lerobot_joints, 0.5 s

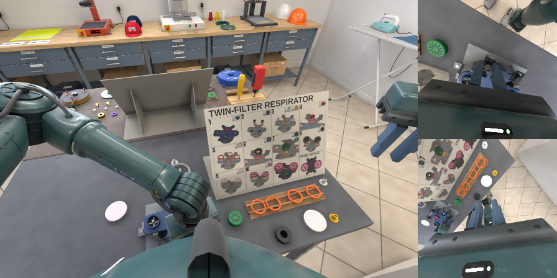R joints 120 79 -99 125 -74 104 -111, 332 -330 318, 0 0 -100, -38 -92 0, 21. L joints 87 17 -116 124 -109 70 138, 268 35 72, 1 0 -100, -44 90 0, 21. Torso joints 499. Base. Head 0 45. Camera 111 0 570, 71 0 -70, 0 -100 0
{"right_j1.pos": 119.5, "right_j2.pos": 78.9, "right_j3.pos": -98.6, "right_j4.pos": 124.5, "right_j5.pos": -73.7, "right_j6.pos": 103.6, "right_j7.pos": -110.5, "right_grip.pos": 19, "left_j1.pos": 87.0, "left_j2.pos": 16.8, "left_j3.pos": -116.0, "left_j4.pos": 124.3, "left_j5.pos": -108.7, "left_j6.pos": 70.2, "left_j7.pos": 137.8, "left_grip.pos": 19, "t1.pos": 498.8, "forward.pos": 0.0, "left.pos": 0.0, "turn_left.pos": 0.0, "pan.pos": 0.0, "tilt.pos": 44.7}

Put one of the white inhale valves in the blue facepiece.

{"right_j1.pos": 119.3, "right_j2.pos": 79.0, "right_j3.pos": -98.8, "right_j4.pos": 124.7, "right_j5.pos": -74.0, "right_j6.pos": 103.2, "right_j7.pos": -110.5, "right_grip.pos": 19, "left_j1.pos": 92.1, "left_j2.pos": 20.7, "left_j3.pos": -113.4, "left_j4.pos": 123.6, "left_j5.pos": -101.8, "left_j6.pos": 70.4, "left_j7.pos": 128.4, "left_grip.pos": 24, "t1.pos": 501.1, "forward.pos": -0.2, "left.pos": 0.0, "turn_left.pos": 0.0, "pan.pos": 0.0, "tilt.pos": 44.7}
